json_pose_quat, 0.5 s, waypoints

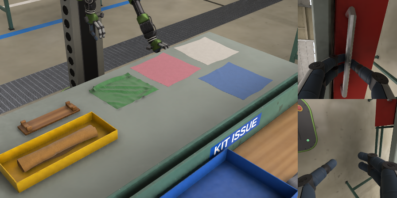R 251 -141 841, 50 1 -87, 87 1 50, 44, tips 0 -31 146, 12 30 147, -12 30 146. L 562 149 737, 98 -1 -21, -21 0 -98, 2, tips 0 10 146, 12 -10 147, -12 -9 147. Base. Camera 1912 -1353 1724, -60 59 -54, 69 72 2
{"right": {"position": [0.251, -0.141, 0.841], "rotation": [0.182, 0.678, 0.688, 0.185], "gripper": 0.044, "thumb": [0.000, -0.031, 0.146], "index": [0.012, 0.030, 0.147], "middle": [-0.012, 0.030, 0.146]}, "left": {"position": [0.562, 0.149, 0.737], "rotation": [0.441, -0.546, 0.555, -0.447], "gripper": 0.002, "thumb": [0.000, 0.010, 0.146], "index": [0.012, -0.010, 0.147], "middle": [-0.012, -0.009, 0.147]}, "base": [0.000, 0.000, 0.000]}

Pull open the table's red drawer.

{"right": {"rotation": [0.179, 0.679, 0.688, 0.182], "thumb": [0.000, -0.032, 0.146]}, "left": {"position": [0.562, 0.150, 0.737], "rotation": [0.441, -0.550, 0.553, -0.444], "gripper": 0.000, "thumb": [0.000, -0.019, 0.127], "index": [0.012, 0.014, 0.135], "middle": [-0.012, 0.015, 0.134]}, "base": [0.001, 0.000, 0.000]}
